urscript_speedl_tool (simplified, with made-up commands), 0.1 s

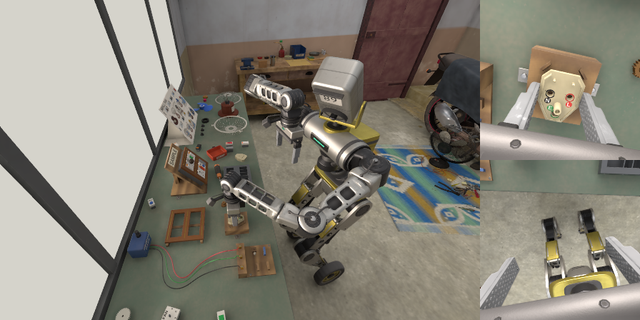R 157 508 667, 0 100 0, -34 0 94, 110. L -56 748 543, 0 100 1, -7 -1 100, 50. Base. Camera 808, -3 63 77, 100 5 0

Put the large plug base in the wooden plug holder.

right: speedl(in_tool([0.000, 0.000, 0.000, 0.00, 0.00, 0.00]), a=5)
right: rq_move(0)
left: speedl(in_tool([0.000, 0.008, 0.002, 0.00, 0.00, 0.00]), a=5)
left: rq_move(161)
set_base([0.000, 0.000, 0.00])
